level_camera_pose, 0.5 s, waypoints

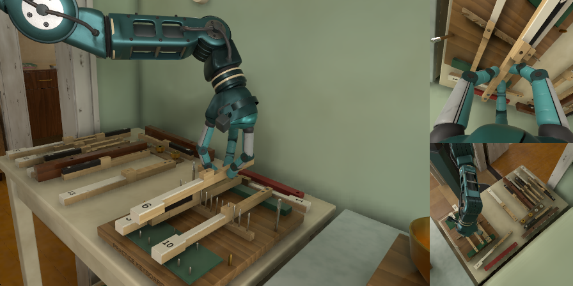R 37 255 583, -3 100 5, -74 -5 67, 23, tips 0 -13 153, 20 11 153, -20 12 152. Base. Camera 358, 2 33 94, 100 -6 0
R509564396497600505426495567023t500500500i500500500m500500500 B500500500

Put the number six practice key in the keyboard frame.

R509564396498600505426495567008t500510495i499499500m501499500
